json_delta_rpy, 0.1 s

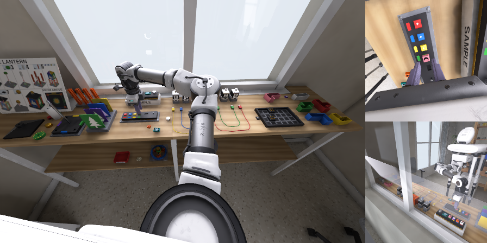R 716 334 60, -1 0 -100, 98 21 -1, 29. Base. Camera 248 13 525, 66 10 -74, 16 -99 0

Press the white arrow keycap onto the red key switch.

{"arm": {"position": {"x": -1.4, "y": -16.4, "z": 8.3}}}
